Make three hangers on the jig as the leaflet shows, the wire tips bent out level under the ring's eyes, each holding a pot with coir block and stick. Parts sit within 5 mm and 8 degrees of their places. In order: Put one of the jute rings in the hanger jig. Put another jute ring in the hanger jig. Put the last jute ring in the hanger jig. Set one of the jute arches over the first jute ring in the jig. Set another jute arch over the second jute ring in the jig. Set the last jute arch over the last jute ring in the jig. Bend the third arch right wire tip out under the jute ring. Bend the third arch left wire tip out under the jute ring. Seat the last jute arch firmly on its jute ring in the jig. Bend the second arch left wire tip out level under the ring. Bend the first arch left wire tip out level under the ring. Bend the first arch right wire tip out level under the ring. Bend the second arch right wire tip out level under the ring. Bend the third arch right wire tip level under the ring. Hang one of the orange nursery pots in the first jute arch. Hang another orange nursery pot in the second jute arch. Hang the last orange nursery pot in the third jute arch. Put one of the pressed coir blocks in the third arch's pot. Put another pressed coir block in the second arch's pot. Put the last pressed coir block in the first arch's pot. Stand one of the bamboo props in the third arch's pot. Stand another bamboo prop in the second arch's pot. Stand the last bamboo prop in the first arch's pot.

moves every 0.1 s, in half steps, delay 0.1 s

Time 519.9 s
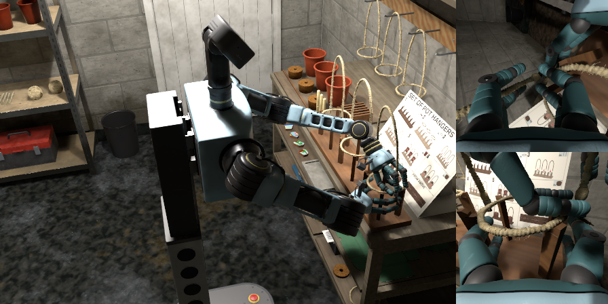C535 R610767552588509547547498412112t518434629i519563630m481561631r481440631e556710470 L616751540542558431469581550019t519517631i519483631m481483631r481514630e525716613

Rt500504502i500507498 Lt500509502r500512503
Rt501505502 Lr500512503
R501496495t501505502i500506498 Lr500513503
Rt501506501i500501499m500498500r500502500 Lt500508501r500513503
R501496495501500502500t500507502i500493502m500492502r500508502 L496508500r500514503
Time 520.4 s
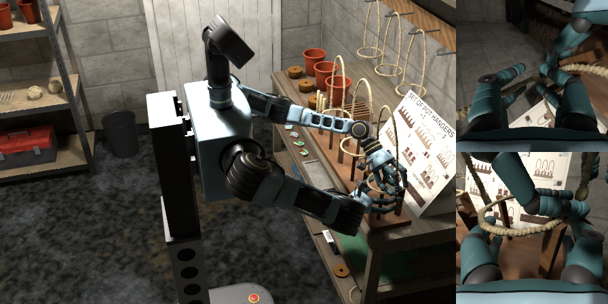C535 R610767552588509547547497412109t518437630i519563631m481561631r481440631e556710470 L616751540542558431470581550020t519519632i519483631m481483631r481515630e525716613

R502494496503500501500t500512503i500482504m500482503r500519503 L496506500r500514503
R502492499504500502500t500519503i500471503m500471502r500529502 Lt500506501r500514503
Rt500517501i500475501m500474500r500526500 L496504500500498500500
R499494503503500501500t500494497i500511496m500512497r500488497 L497502502500496500500t500502500r500512502
R499496503t500486496i500523495 L497502502t500501500
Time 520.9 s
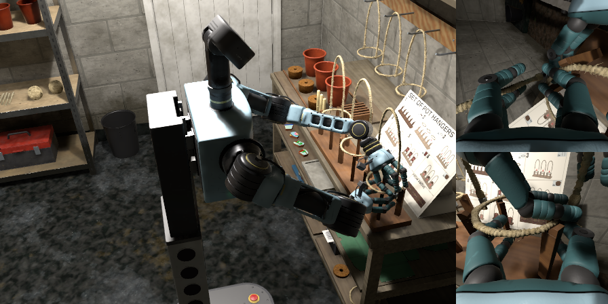C535 R610766551588509547547500412064t518456634i519537635m481535634r481465633e556710469 L616751540542559431469581550024t519523632i519483631m481483631r481520632e525716613

R500498504t500484497i500528494r500479498 L496502505500496500500t500499499
R500498504t500490498i500524494 L496504505500494500500r500508501
R501500502i500523494 L497504506500494500500t500499500r500507501
R502500499i500522494m500501500 L497506506500494500500
R502500496t501500500i500521494 Lr500506501
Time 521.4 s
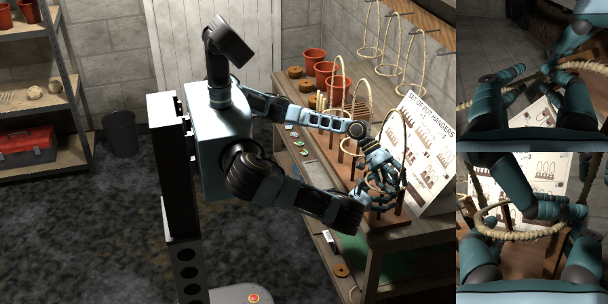C535 R610766553588508547547500412095t518439630i519551632m481556631r481445631e556711471 L616751541545558432468581549021t519520631i519483631m481483631r481521632e524716614

Ri500521493 L498504501
Rt500501500i500522493 Lt500501500
Rt500501500i500522493 Lr500506501
hold
R504500491501502502500t500501501i500521493 Lt500501501r500505502
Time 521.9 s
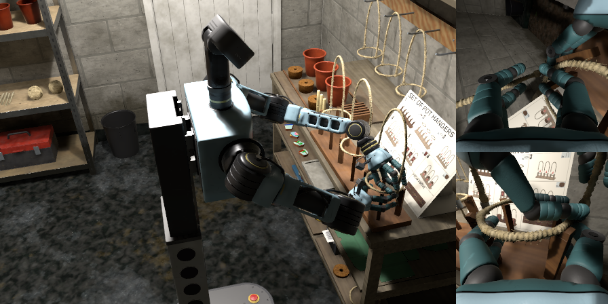C535 R610766554588508547547500412096t519442630i519554631m481556631r481444631e556711471 L616751542546558433467581548019t519518631i519483631m481483631r481520631e523716615

Ri500521493
Rt500501501 Lt500502501
R502500492
Lt500504501r500501500
Ri500507498m500498500r500501500 Lr500496498
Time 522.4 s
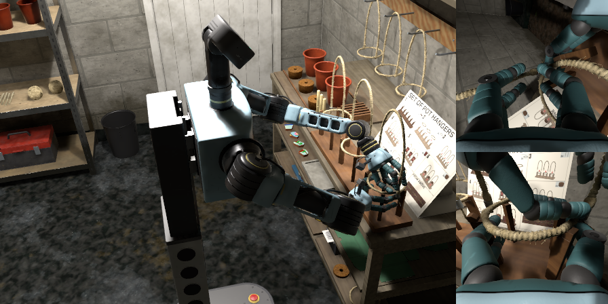C535 R610766554588508547547500412101t519444632i519561630m481556631r481444631e556710471 L616751542546558433467581548016t519515630i519483631m481483631r481523633e523716615

Rt500504500i500488503m500492501r500507501 Lt500506501r500495498
Rt500509501i500478505m500485502r500514502 Lr500496499
Rt500511501i500475504m500484501r500517501 Lt500506501
Rt500497499i500498500m500506499r500494499
Ri500507499m500512499 Lt500503501
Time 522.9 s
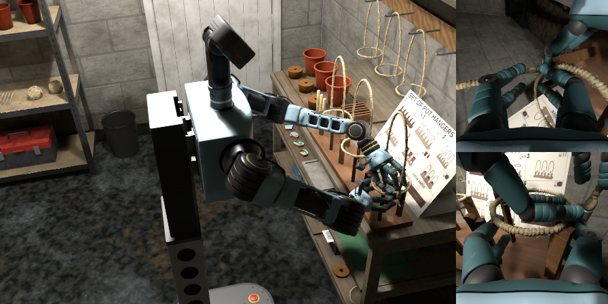C535 R611766553588509546546501411079t519453632i519548633m481542632r481457633e556710470 L616751541546558433467581548021t519519631i519482631m481483631r481519631e523716615

Rt500492499i500510498
Ri500508498m500506499
Rt500499500 Lt500502501
hold
Lt500502501
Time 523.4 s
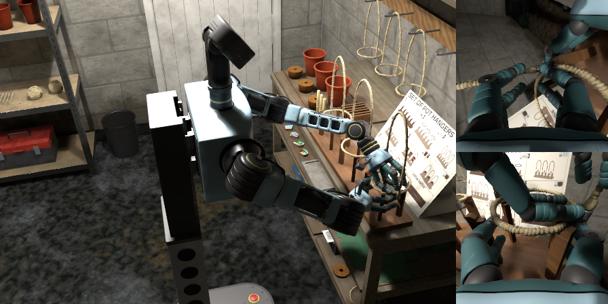C535 R610766553588509546547501412097t519444631i519557631m481556631r481444631e556710471 L616751542546558433467581548020t519519631i519482631m481483631r481518631e523716615

hold
hold
hold
Ri500501500 Lt500502500
hold
hold
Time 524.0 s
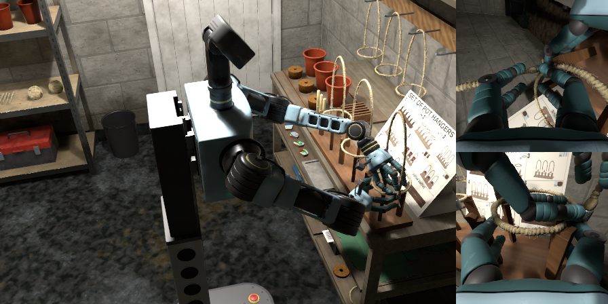C535 R610766553588509546547501412098t519444631i519558630m481556631r481444631e556710471 L616751541546558433467581548020t519518631i519482631m481483631r481518631e523716615

Ri500500501
hold
Ri500499500 L497500499497500499500
L497500499494504497500
Ri500499500 L496500500489506493500
Ri500499500 L496500500485508490500t500501500
L497500502484508489500
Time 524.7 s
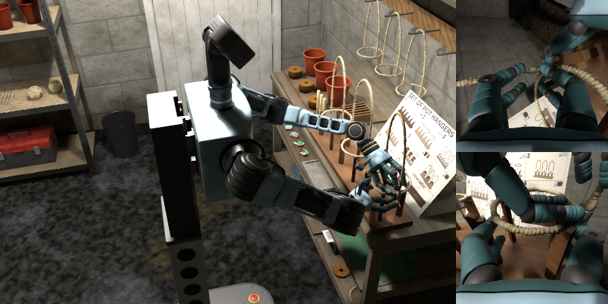C535 R610766553588509546547501412096t519444631i519557631m481556631r481444631e556710471 L616751541546554429471584545020t518519631i519482631m481482631r481518631e522718615

L497500502483508487500
Rt500501500i500499500 L497500502484504489500t500501501
R497500499500498500500 L497498502489500493500
R496500500499496498500t500502501i500497501m500496501r500503501 L497498502495496496500
Rt500506501i500490501m500490501r500509501 L495498503499494498500
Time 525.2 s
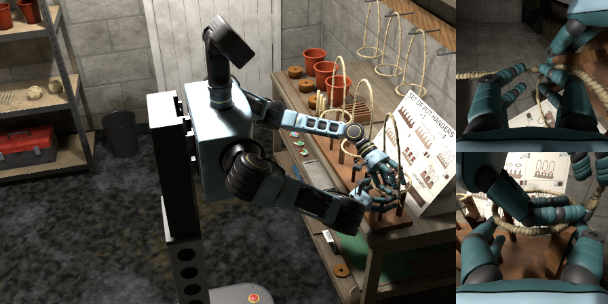C535 R610766553588509547547500412094t519445631i519556631m481555631r481445631e556710470 L615751542547544423477590537020t518519632i519482631m481482631r481518631e519722614

R496498500499494498500t500510501i500484502m500484502r500516502 L494500501500492500500
Rt500501500i500498500m500498500r500501500 L492498502500490500500
R496498500498494501500t500496499i500506499m500506499r500494499 L492498502500492500500t500501500
Rt500494499i500509498m500510498r500492498
Ri500508498m500506499
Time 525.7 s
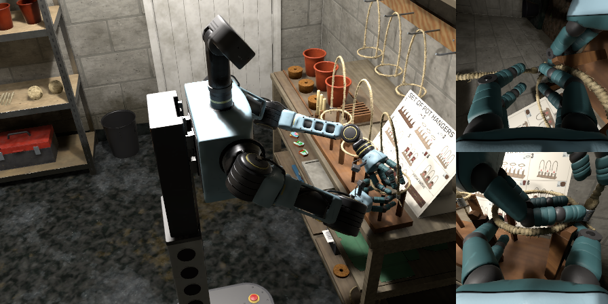C535 R610766553586509550550499414088t519447631i519552632m481552632r481448632e556710469 L615751543551544426475590536020t518518631i519482631m481482631r481518631e517722616

hold
Ri500501500
Ri500498501m500499500
Lt501500499
Rt500501500
Ri500499500
hold
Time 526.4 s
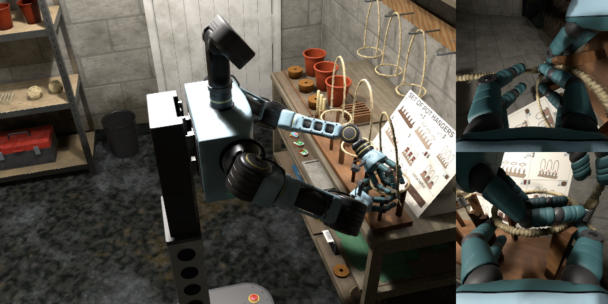C535 R610766553586509550551499414091t519446631i519554631m481553631r481447631e556709469 L615751543551544426475590536019t519518631i519482631m481482631r481518631e517722616

Lt499500500
Ri500499500m500498500r500502500 L497500499500498500500
R497498499499498498500t500501500m500499500r500501500 L497500502500496500500t499501501
R496498498i500499500m500498500r500502500 L495500503499494498500
R496498498499496498500t500506501i500491501m500491501r500510501 L492498502499492498500
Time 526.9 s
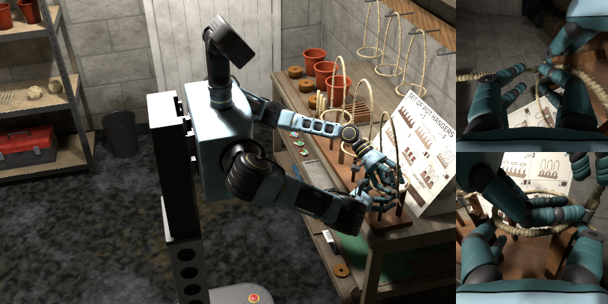C535 R610766553586509551551499414090t519447631i519553631m481552631r481448631e556709469 L614751543552544427475590536019t518518631i519482631m481482631r481518631e517722616

R496498498499496498500t500512501i500482501m500482501r500518501 L492498502499492498500
R496498498499494498500t500515500i500477500m500478500r500522500 L492498502500492500500
Rt500509500i500487500m500488500r500512500 L493498504500492500500e494496510
R497498499500494500500t500510498i500490498m500490498r500509498 L492500502500492500500e494498510
Rt500509499i500493498m500493498r500506498 L493500504499494498500e495498508
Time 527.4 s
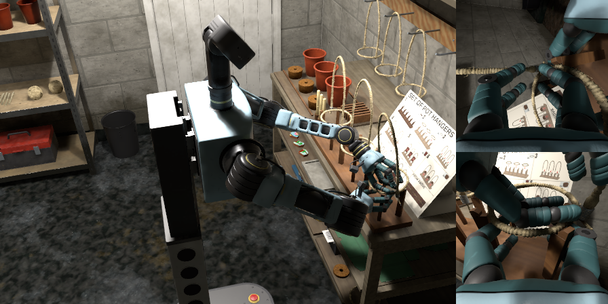C535 R609766553584508554554498416059t519460632i519535632m481534632r481468632e556709468 L614751543556544430473590534019t518518631i519482631m481482631r481518631e515723618

Rt500508499m500495499r500504499 L494500501499496498500
Rt500506500m500497500
Ri500498500 Lt501501500
Rt500502500i500500501m500500501r500499500
Rm500501500 Lt500502500
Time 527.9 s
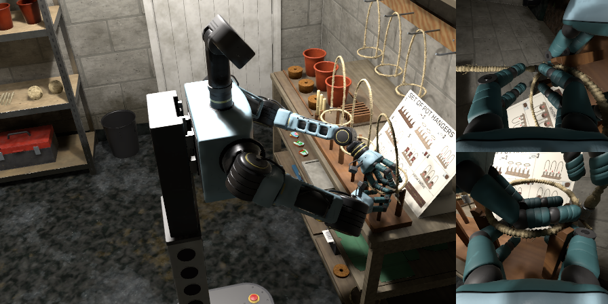C535 R609766553583509555555498417045t518468631i519530630m481529631r481472630e557708468 L613751544558543431473590533019t519517631i519482631m481482631r481518631e514722619

Rt500499500i500501500r500498500
Ri500501500m500501500r500498501
hold
Ri500501500
Rr500499500
Lt500503501
hold
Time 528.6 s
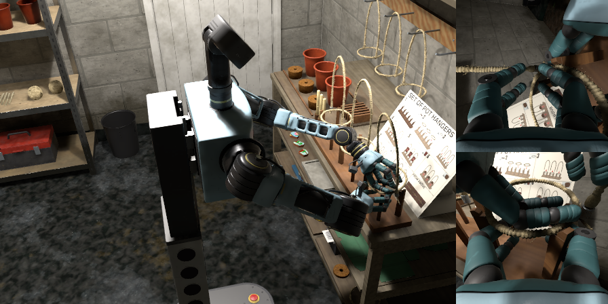C535 R609766553583509555555498417048t518467631i519531631m481531631r481469631e557708468 L613751544558543431472590533019t519517631i519482631m481482631r481518631e514722619

hold
hold
hold
R497498499500498500500m500501500 L498500501500496500500
R496498500500496500500 L498500501500494500500
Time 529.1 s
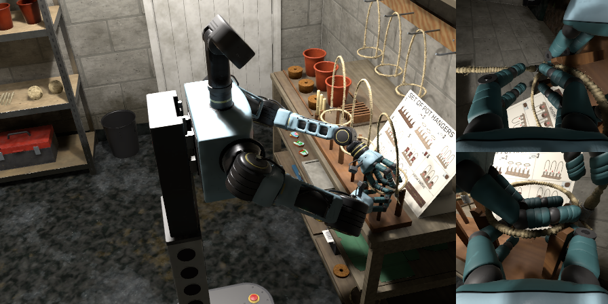C535 R609766553583509555555498417048t518467631i519532631m481531631r481469631e557708468 L613751544558543431472590533019t519518631i519482631m481482631r481518631e514722619

R496498500500492500500 L497500502500492500500
R495498499500490500500t500483500i500518500m500518500r500482500 L497500502499490498500
R495498499500490500500 L497500502499490498500
R495498499500490500500 L497500502499492498500
R496498500t500495500 L496498500500494500500t500502500
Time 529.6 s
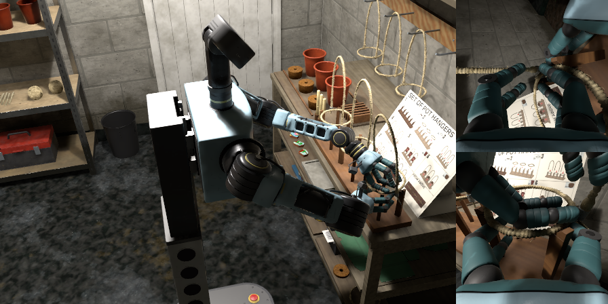C535 R608766553580508560560498420076t518453631i519545631m481545631r481455631e557708467 L613751545562543434470590531020t519519631i519482631m481482631r481518631e513723620

R496498500500496500500t500497500i500504500m500504500r500496500 L497498499500494500500
hold
R497498499500498500500
Lt500500499
hold
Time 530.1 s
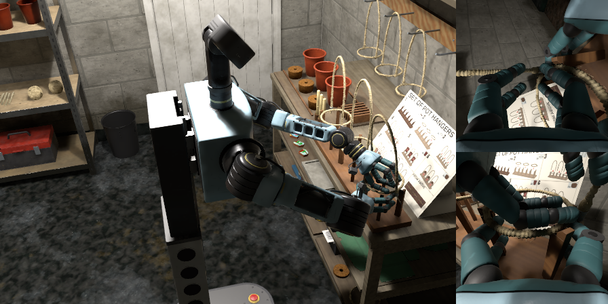C535 R608766553578508562562498422084t518449631i519550631m481550631r481450631e557707466 L613751545564543436469590530021t519519631i519482631m481482631r481518631e512724620

L497500499
hold
Lt500500501
R500498500500502500500 L497500499499502498500
Rt501500501
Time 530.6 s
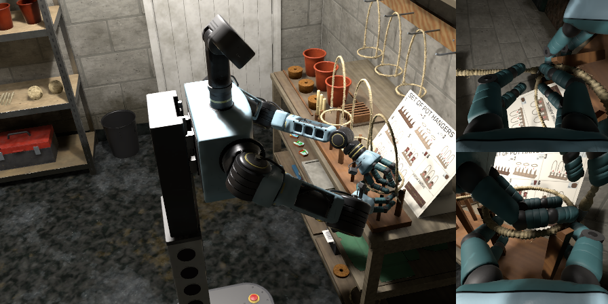C535 R608766553578508562562498422085t518449631i519550631m481551631r481450631e557707466 L613751545564543436469590530020t519518631i519482631m481482631r481518631e512724620

R500500500500504500500 L499498498500504500500
Lt500499500
R500500500500504500500 L499498498500504500500
hold
R498500501t499500500
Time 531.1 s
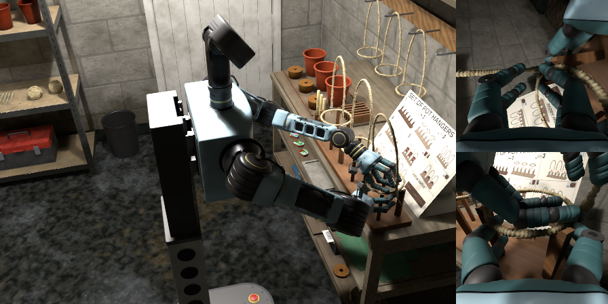C535 R608767553580508560560498420085t519449632i519550631m481551631r481450631e557708467 L613751545562543434470590531019t519517631i519482631m481482631r481518631e513723620

Lt500501500
R497502499t499501499
hold
R499502498
R499502498
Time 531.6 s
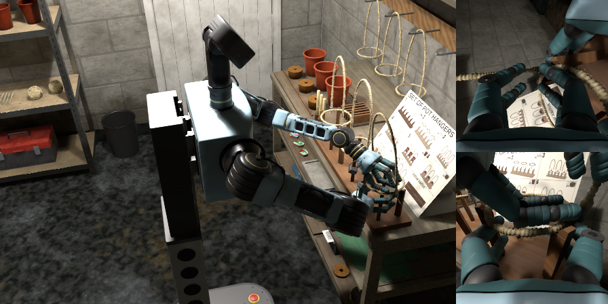C535 R608767553580508560560498420084t518450631i519550631m481551631r481450631e557708467 L613751545562543434470590531020t519518631i519482631m481482631r481518631e513723620

R499504498
R497504499 L497498499
R497504499
L497496499
hold
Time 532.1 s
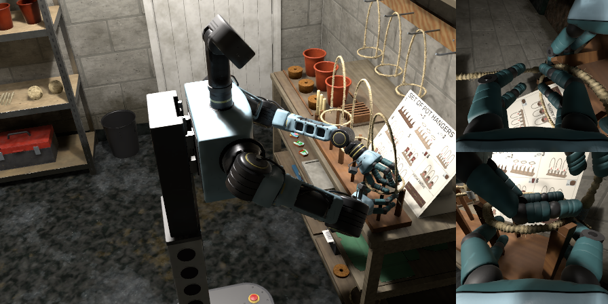C535 R608768553580509560560498420084t518450631i519551631m481551631r481450631e557708467 L613751545562543434470590531020t519518631i519482631m481482631r481518631e513723620

R498500501
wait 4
R497500499
R497502499
R497506499
hold
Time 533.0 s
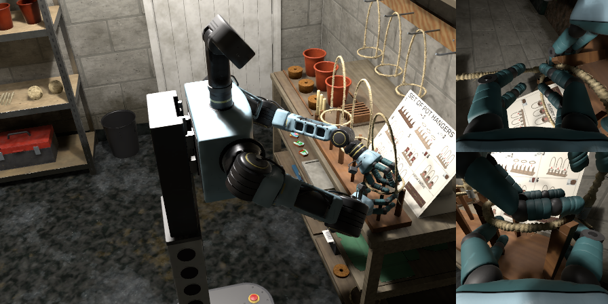C535 R608768553580509560560498420084t518450631i519551631m481551631r481450631e556709468 L613751545562543434470590531020t519518631i519482631m481482631r481518631e513723620

hold
hold
hold
R499504498 L498496497504502502500
R501508497501502502500t500497500i500502500m500502500r500498500 L499496494508502505500
R502510499501506502500 L503496489512506509500
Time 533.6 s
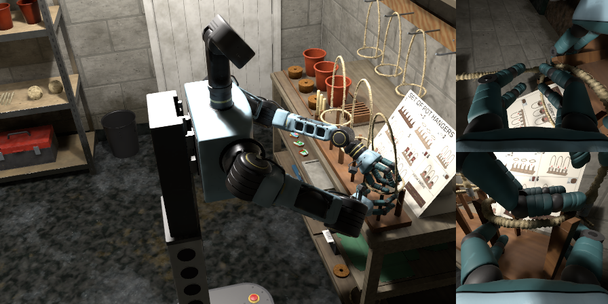C535 R608770553580508560560498420084t518450631i519551631m481551631r481450631e556710468 L613750544561544434470590532020t519518631i519482631m481482631r481518631e514722620

R502512499504508502500t500496500i500504500m500504500r500495500 L505496485513506511500
R503510498503510501500 L509496483514508512500
R503508498503510501500t500495500i500505500m500505500r500495500 L510498482514510512500
R503504498501510502500 L510498482513512511500
R502502496501508502500t500495500i500505500m500505500r500495500 L513498483510512508500
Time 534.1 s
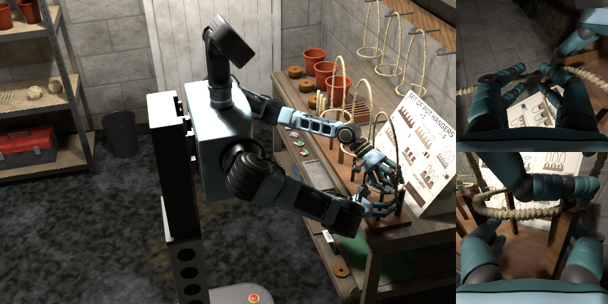C535 R609772553583508556556500417094t518445631i519555631m481555631r481445631e555712470 L614750542555553436465585540020t519518631i519482631m481482631r481518631e519720617

R502500496500508500500i500504500 L511498484508510505500
R502498496500506500500t500496500i500505500m500505500r500495500 L510500485504508502500
R502496496500506500500i500503500m500503500r500497500 L506502487503508501500
R502496496 L503502489500510500500
R501496497500504500500 L498502492500508500500
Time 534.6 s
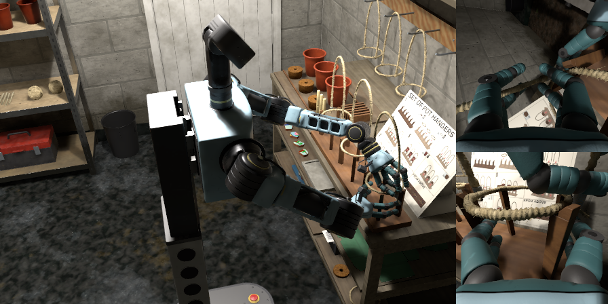C535 R610772552586509551551500414108t518438631i519562631m481562631r481438631e554713471 L617751538548558434466581547020t519518631i519482631m481482631r481518631e524717612

L495500496500506500500
L495500499
L493498500500502500500
L493498500500502500500
hold
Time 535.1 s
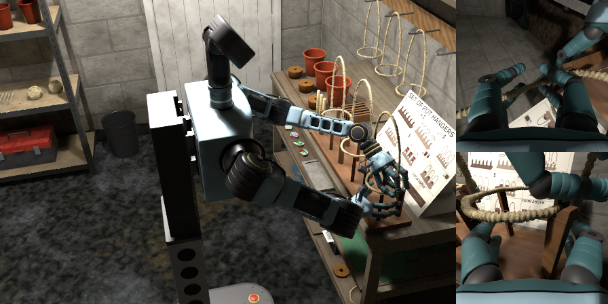C535 R610772552586509550550500413108t518438631i519562631m481562631r481438631e554713471 L616751538545558433467581549020t519518631i519482631m481482631r481518631e524717612

hold
hold
hold
R500498500 L505500501498502504500
R502496499500502500500 L511500503495504508500
R503494498 L510502501
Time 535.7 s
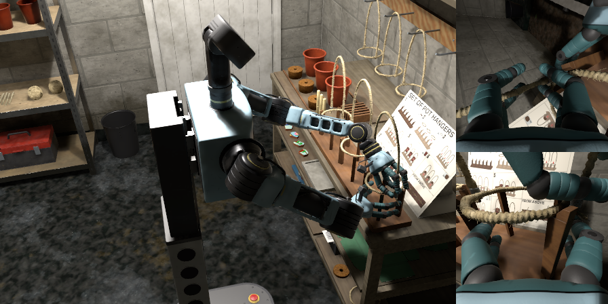C535 R611772552586509550550500413108t518438631i519562631m481562631r481438631e554713471 L616751538544559432467581549020t519518631i519482631m481482631r481518631e524717612

R502490496 L504506500
R501488495 L498510501
R499486494 L497510502
R499488494 L497510502
R500490496 L497512502
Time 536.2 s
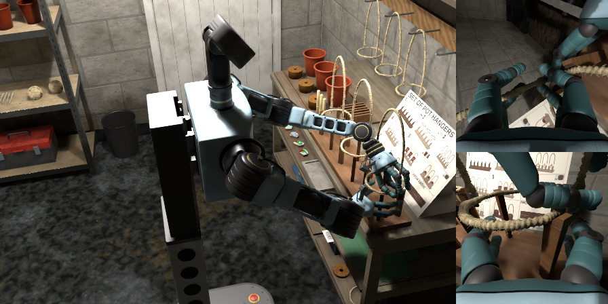C535 R611770551587509549549500413108t518438631i519562631m481562631r481438631e555712470 L618752538542558430466581548019t519518631i519482631m481482631r481516631e526716610

R501488495499502498500 Lr500504501
R501488495498502497500 L497510502
R500488493495500496500i500504499 Lt500504501r500507502
R500488493492500495500i500505498 L495510503t500506501r500509502
R500490493490500494500i500507498 Lt500507502r500510503
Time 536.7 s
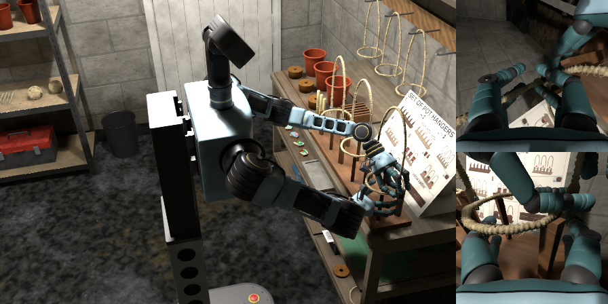C535 R611769550587509549549500413103t518438631i519557633m481562631r481438631e555711468 L618753538542559430466581548015t519514630i519482631m481482631r481512629e526716610

R503490494490500494500i500508497 Lt500508502r500512503
R501490495491500493500i500510497 Lt500509502r500514503
Ri500511496 Lt500509502r500515504
Ri500512496 Lt500510502r500517504
Ri500513495 Lr500518504
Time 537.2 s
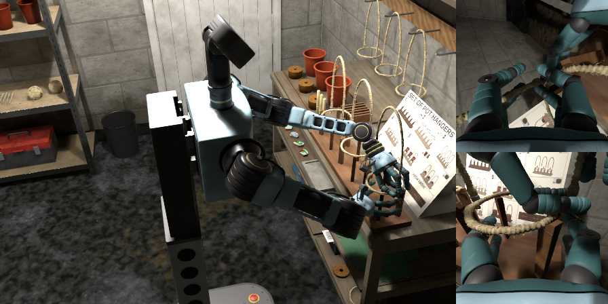C535 R611768550587509549549497413102t518438631i519556633m481562631r481438631e555710468 L618752538542558430466581548016t519515630i519482631m481482631r481511629e526716610

Ri500514495 Lt500511502r500519504
Ri500515494 Lt500511503r500520505
R502492499498500497500i500516494 Lt500511503r500521505
R503494501501502497500i500517493 L495516503t500512503r500522504
R501496502503502501500i500518493 Lr500522504
R501498502503502501500i500518493 Lr500522503
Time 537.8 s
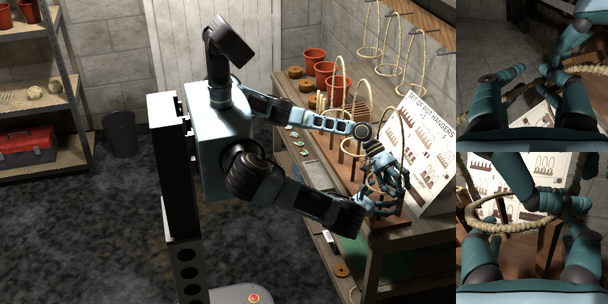C535 R611769550587509549549498413104t518438631i519558632m481562631r481438631e555711469 L618752538542558430466581548019t519518631i519482631m481482631r481514630e526716610

R503500501503502501500i500518493 Lr500523503
R502504499i500518493 Lr500523503
R503506498i500516493 L495514503
R502508496 Lr500521503
R501508497 Lt499507501
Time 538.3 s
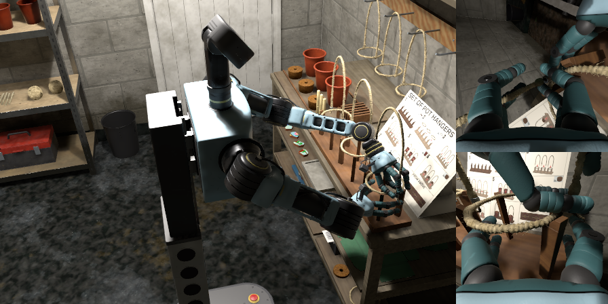C535 R611769551587509549549501413111t518438631i519565630m481562631r481438631e555712469 L618752538542558430466581548021t519520632i519482631m481482631r481518631e526716610

Ri500509496
Ri500506497
Ri500502499 Lt500505500
R500500500i500498501
Ri500496502 Lt500504500r500519502
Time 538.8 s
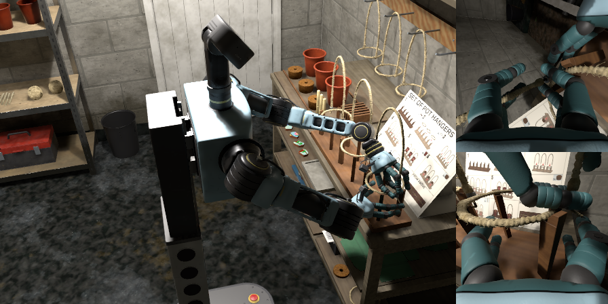C535 R611771550587508548549501413112t518438631i519573627m481562631r481438631e554713470 L617752538542558431466581548022t518521632i519482631m481482631r481519631e525716610

Ri500494503 Lt500503500
Ri500493503
Ri500492503
Ri500493502 Lt500502501
Ri500494502
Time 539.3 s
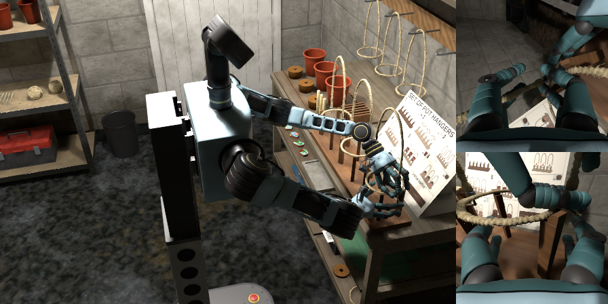C535 R611771550587508548549500413111t518438631i519565630m481562631r481438631e554713470 L617752538542559431466581548022t518520631i519482631m481482631r481518631e525716610

hold
Lt500501500
Lr500519502
hold
Ri500501500 Lt501500501
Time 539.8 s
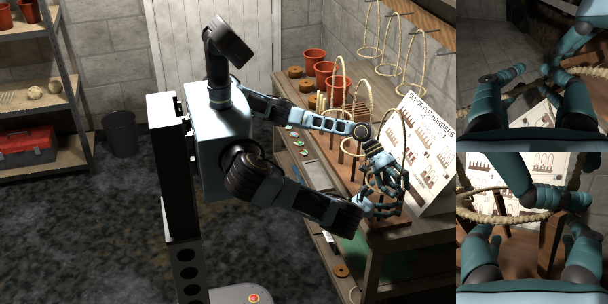C535 R611771550587509548549500413106t518438631i519560632m481562631r481438631e554713470 L617753538542559431466581548021t518519631i519482631m481482631r481518631e525716610

hold
hold
Ri500502499
hold
Lr500520503
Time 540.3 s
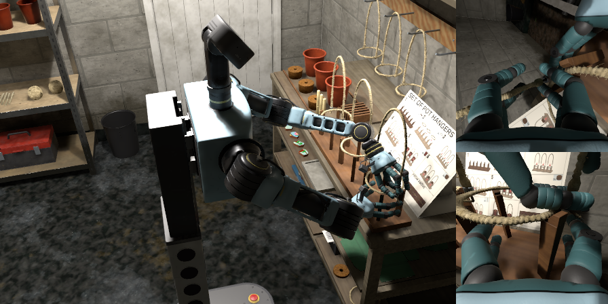C535 R611771550587509548549500413107t518438631i519561632m481562631r481438631e554713470 L617753538542558431466581548020t519519632i519482631m481482631r481518631e525716610

Lt499500500
hold
hold
hold
Ri500501500
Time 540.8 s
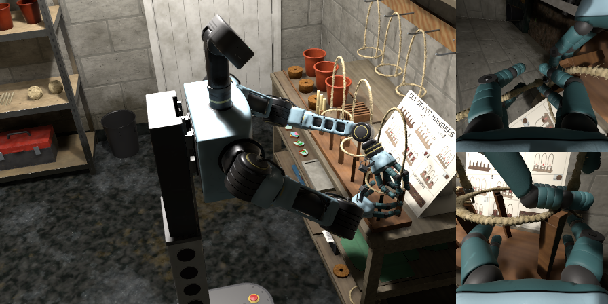C535 R611771550587509548549500413108t518438631i519562631m481562631r481438631e554713470 L617753539542558431467581548019t518518632i519482631m481482631r481518631e525716610

Lt500500499
R500498500
R500494500
R500490500 Lt500501500
R500490500 Lr500521503
R499490498499500498500 L498512501
